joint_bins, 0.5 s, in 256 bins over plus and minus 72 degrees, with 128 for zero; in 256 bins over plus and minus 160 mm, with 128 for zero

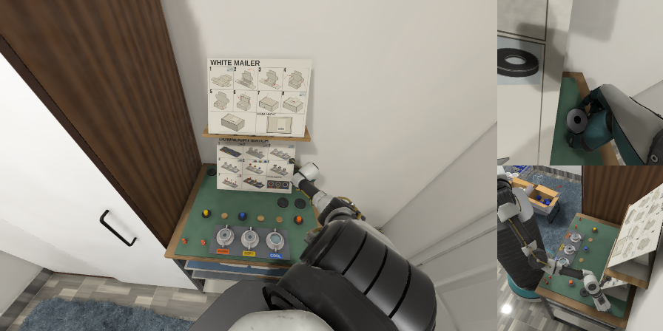R joints 5 48 50 17 -44 79, 321 -743 28, 17 2 -98, 8 -100 -1, 35, tips 15 12 124, 15 81 125, 6 44 74, -10 40 66, -22 39 59. Torso joints 444. Base. Head -43 42. Camera 52 -64 754, 54 -50 -67, -68 -73 0

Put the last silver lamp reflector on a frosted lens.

128 128 128 128 128 128 70 128 133 128 128 123 128 128 128 128 128 128 128 128 128 128 128 128 128 128 128 128
